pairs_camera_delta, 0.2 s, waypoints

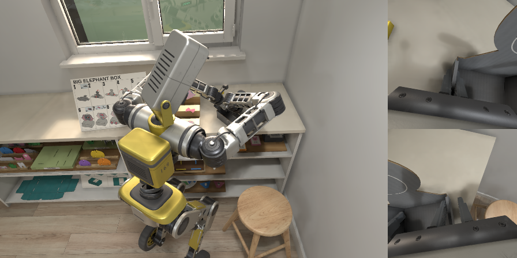R 297 -63 1334, 57 39 73, 55 48 -68, 27. L 211 -119 1456, 55 36 75, 54 54 -65, 6. Base. Camera 923, -5 -74 -67

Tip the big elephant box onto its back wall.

R: position x=-1 y=+11 z=-84 rotation rx=-6.1 ry=-9.4 rz=+0.8 grip=+8 | L: position x=-2 y=-1 z=-6 rotation rx=-2.0 ry=-5.2 rz=-0.7 grip=-1 | base forward=+0 left=+0 turn_left=+0.0
